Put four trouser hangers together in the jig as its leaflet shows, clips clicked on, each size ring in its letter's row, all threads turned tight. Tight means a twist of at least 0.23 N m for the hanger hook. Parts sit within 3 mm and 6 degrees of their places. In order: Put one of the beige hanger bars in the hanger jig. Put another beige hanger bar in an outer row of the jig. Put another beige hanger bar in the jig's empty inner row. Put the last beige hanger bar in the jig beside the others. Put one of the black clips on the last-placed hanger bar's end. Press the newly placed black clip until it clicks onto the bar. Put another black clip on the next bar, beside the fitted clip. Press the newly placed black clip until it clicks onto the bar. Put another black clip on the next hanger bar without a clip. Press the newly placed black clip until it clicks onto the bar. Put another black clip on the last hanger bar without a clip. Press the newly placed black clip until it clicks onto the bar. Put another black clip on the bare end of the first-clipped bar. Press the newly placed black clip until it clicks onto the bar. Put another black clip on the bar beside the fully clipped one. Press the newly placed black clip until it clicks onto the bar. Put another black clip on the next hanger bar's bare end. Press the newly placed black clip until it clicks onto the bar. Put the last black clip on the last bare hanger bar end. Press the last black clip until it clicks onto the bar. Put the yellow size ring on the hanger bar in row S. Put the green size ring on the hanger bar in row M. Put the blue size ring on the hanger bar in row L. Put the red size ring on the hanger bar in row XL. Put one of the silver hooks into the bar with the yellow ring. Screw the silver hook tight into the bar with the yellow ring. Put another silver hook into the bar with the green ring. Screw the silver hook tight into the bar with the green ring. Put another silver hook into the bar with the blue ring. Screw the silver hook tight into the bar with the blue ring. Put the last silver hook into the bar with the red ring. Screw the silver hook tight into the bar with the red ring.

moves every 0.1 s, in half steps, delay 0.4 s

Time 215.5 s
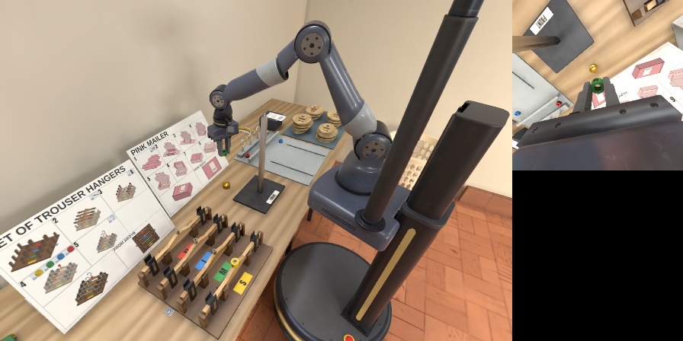C538 R474644457500600501427501432023e543537445

R498514371500486500500
R502518371498486499500
R505522374497486501500
R509526376497488501500
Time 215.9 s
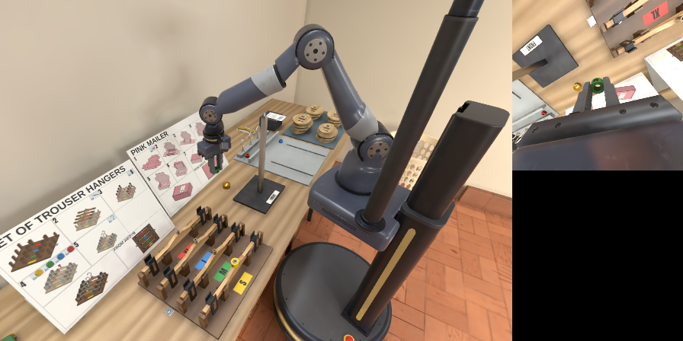C538 R471646430500600500434500424023e541539432

R512526377500488500500
R516530379500488500500
R518534384497488501500
R519540397497490501500
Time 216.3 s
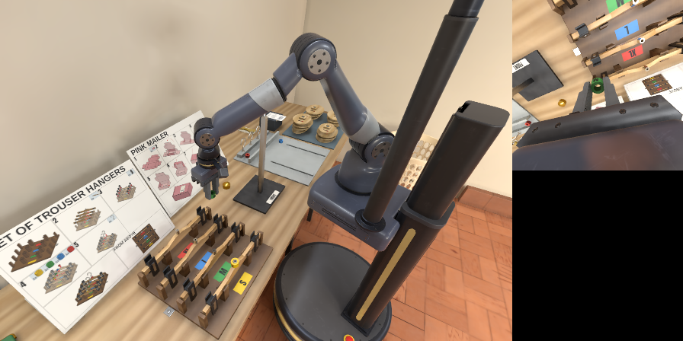C538 R472651402500600500442500418023e538542418

R518544421498492499500
R514542452498494499500
R506532481
R502518496
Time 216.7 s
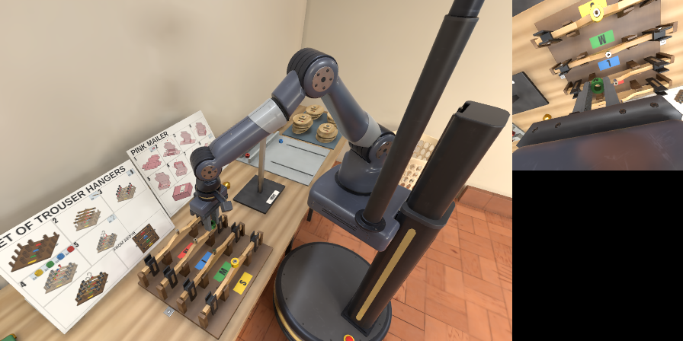C538 R475658377500600500450500414023e537549405

hold
hold
hold
hold
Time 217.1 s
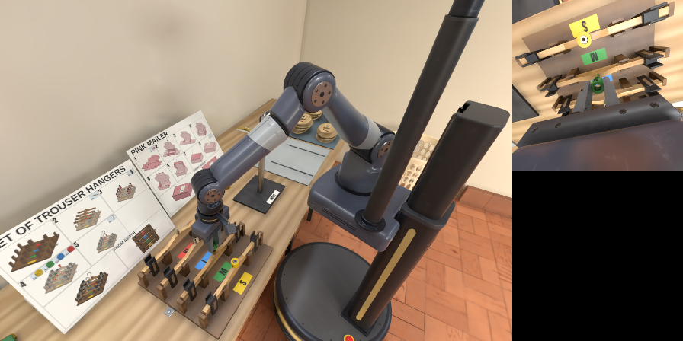C538 R477666370501600499452500412023e535553400

hold
R503498503
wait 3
R502502501
R502506501502500501500
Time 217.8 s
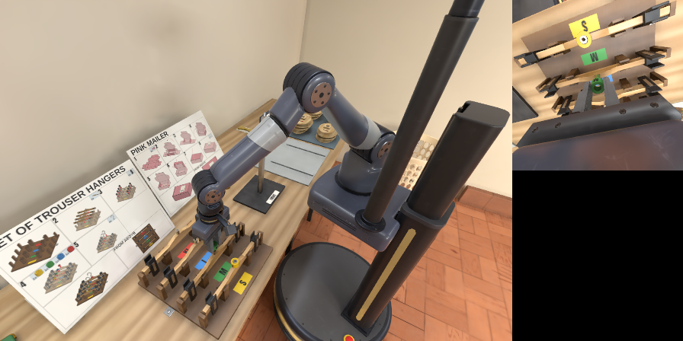C538 R477666370501600499452500412023e535553401

R502510501
R503510499
R503508499
R502508501
R502506501
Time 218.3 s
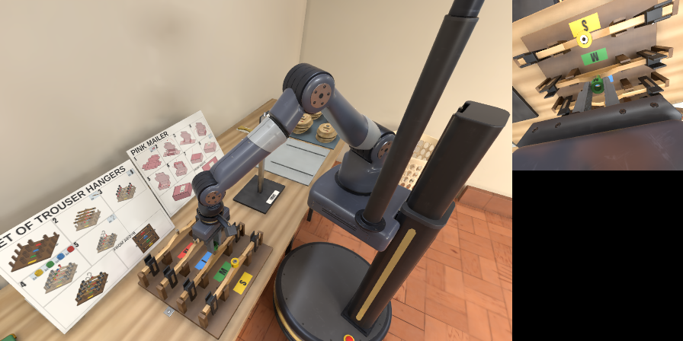C538 R477667371500600500452500412023e535554400

R502506501
R502506501
R501508503
R501508503
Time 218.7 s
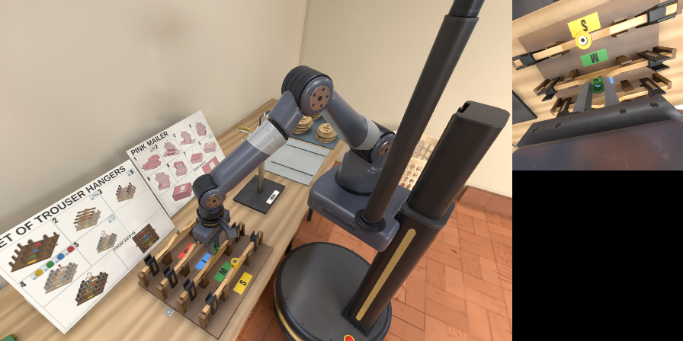C538 R477669370500600500452500412023e534555400

R502510501
R502510501
R502510501
R502506501
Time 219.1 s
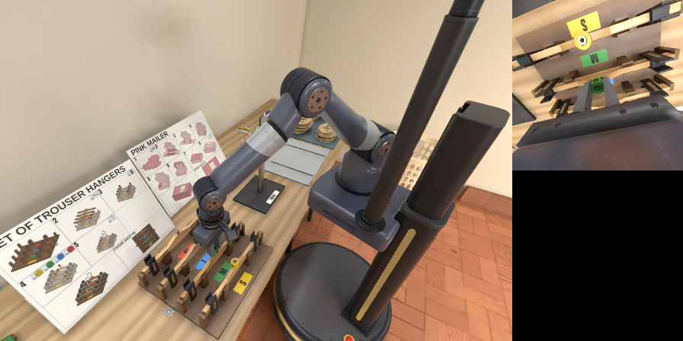C538 R477671370500600500452500412023e534556399

R502502501
hold
hold
R502498501500500500510
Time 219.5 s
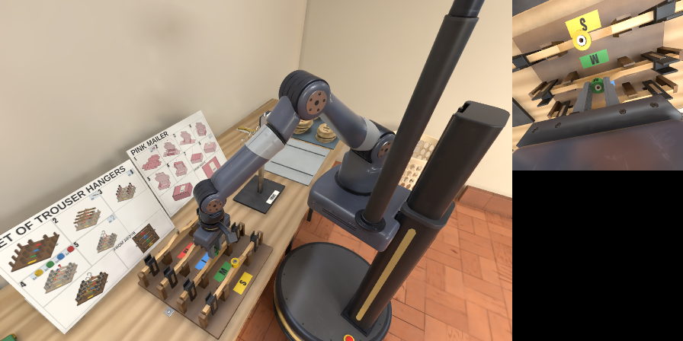C538 R477673370500600500452500412023e533557399

R502498501500500500509
hold
hold
hold
hold
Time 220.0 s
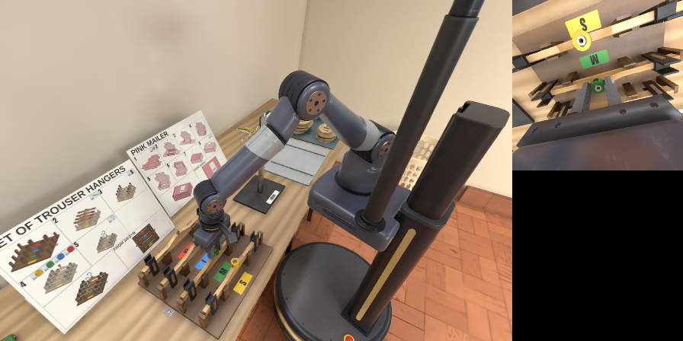C538 R477673370500600500452500412032e533558399

R501484503
R503466503
R517446516
R535434534
R561438560
R582454580
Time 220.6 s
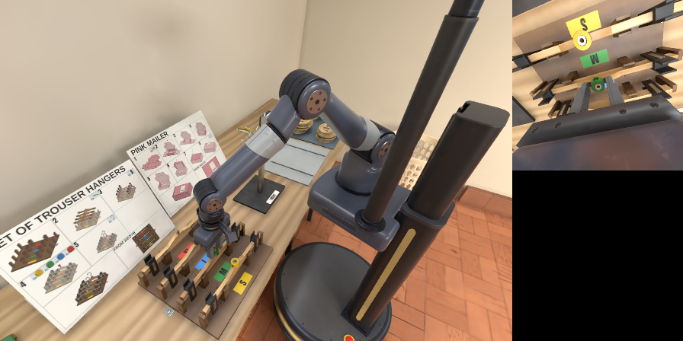C538 R478670371500600500452500412032e534555400

R588462591
R590464596
R585468598
R583468602
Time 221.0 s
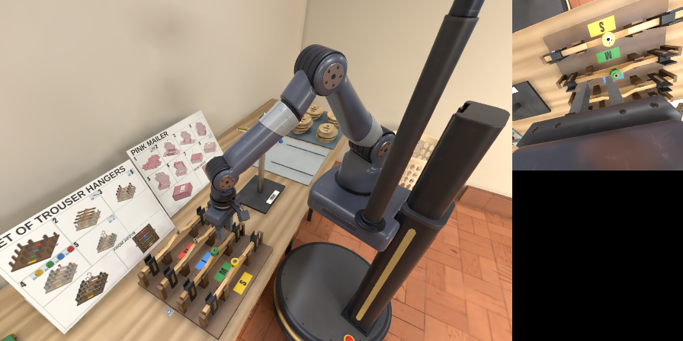C538 R489658382500600500452500412032e544540408

R581472608503500499500
R576476608
R573480611
R571482614
